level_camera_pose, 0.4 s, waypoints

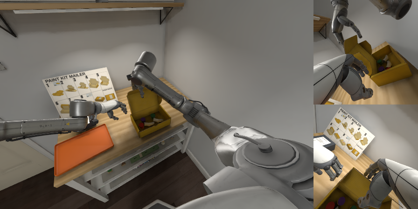R -110 408 547, 4 100 -5, -55 7 83, 65, tips 12 10 134, 25 92 136, 6 92 135, -11 92 131. L -224 526 473, 22 95 21, -68 30 -67, 44, tips 14 -21 134, 25 -80 135, 6 -81 136, -12 -81 131. Base. Camera 1456, 0 68 74, 100 0 0
R473602387504600495445507583065t500500500i500500500m500500500r500500500 L444632368522595521432530433044t500500500i500500500m500500500r500500500 B500500500

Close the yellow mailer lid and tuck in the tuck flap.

R478611378508599489446514583065i500499499r500500499 L442635379522597509424523439044
